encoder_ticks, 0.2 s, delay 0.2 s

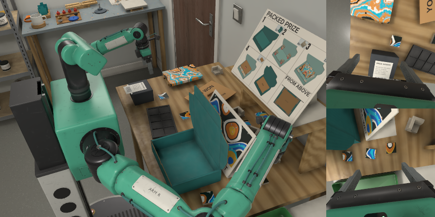R joints 96 64 -84 98 104 -93 -54, 576 -368 175, 1 22 -98, 100 0 1, 110. L joints 12 79 9 123 92 -108 34, 418 463 166, 9 -5 -99, 1 -100 5, 110. Torso joints 549. Base. Camera 78 -969 1020, 21 76 -62, 94 -33 -7
3139,2781,1089,3166,3232,993,1429,110,2186,2950,2155,3447,3097,820,2436,110,549,0,0,2048

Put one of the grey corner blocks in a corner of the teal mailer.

3139,2781,1088,3166,3232,994,1429,110,2362,2868,1940,3463,3000,879,2443,110,550,0,0,2048
